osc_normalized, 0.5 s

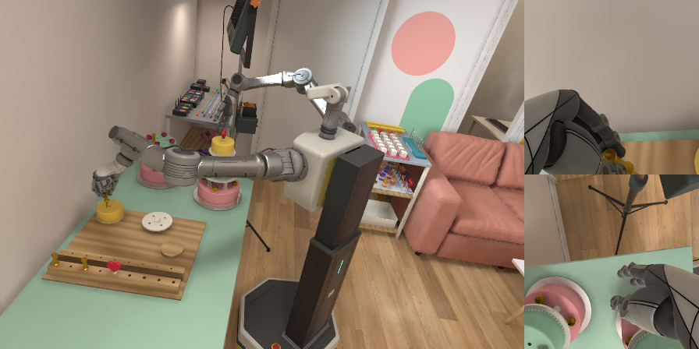R 734 25 341, 8 91 -41, -4 -41 -91, 45, tips 26 88 116, 35 145 115, 6 155 121, -23 146 116. L 538 690 217, 1 5 -100, -26 -96 -5, 5, tips 17 -39 134, 25 -60 135, 7 -61 135, -11 -47 61. Base. Camera -584 1141 1027, 55 -67 -50, -71 -69 15

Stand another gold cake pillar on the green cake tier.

[0.000, 0.000, 0.000, 0.000, 0.000, 0.000, 0.13, 0.000, 0.000, 0.000, 0.000, 0.000, 0.000, 0.000, 0.000, 0.000, 0.000, 0.000, 0.000, 0.383, -0.598, 0.192, 0.002, 0.001, -0.147, 1.00, -0.001, 0.006, 0.004, 0.000, 0.000, 0.000, 0.000, 0.000, 0.000, 0.000, 0.000, 0.000, 0.000, 0.000, 0.000]
